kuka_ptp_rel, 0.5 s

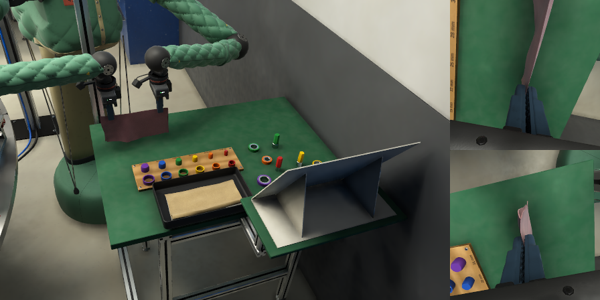R joints 78 44 -96 132 73 -85 15, 528 -96 917, 0 0 -100, -96 28 0, 2. L joints 52 38 -66 125 64 -106 151, 579 80 917, 0 0 -100, -96 28 0, 2. Torso joints 725. Base. Camera 1679 -519 1771, -58 50 -64, 60 80 7

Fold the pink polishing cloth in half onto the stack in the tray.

R: PTP_REL {A1 2.17, A2 -1.36, A3 1.98, A4 -4.50, A5 3.82, A6 -0.70, A7 -3.60}
R: GRIP(3.9)
L: PTP_REL {A1 5.75, A2 0.60, A3 -1.79, A4 -4.25, A5 4.01, A6 2.05, A7 -2.45}
L: GRIP(3.9)
